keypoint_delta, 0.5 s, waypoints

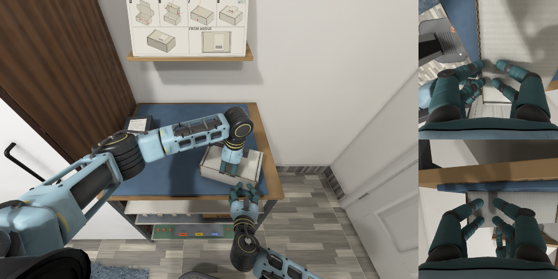R 124 595 289, 16 36 92, -98 0 17, 14, tips 18 -15 131, 19 15 131, -19 15 131, -19 -15 131. L 75 546 348, -1 100 -3, 34 3 94, 17, tips 19 20 128, 19 -13 126, -19 -13 126, -19 13 127. Base. Head 14 48. Camera 647, 0 74 67, 100 0 0

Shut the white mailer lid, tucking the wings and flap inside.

R499498496505500500496500501t500500500i500500500m500500500r500501501 L500490500505500517493499483t500502503i500487505m500485505r500512504
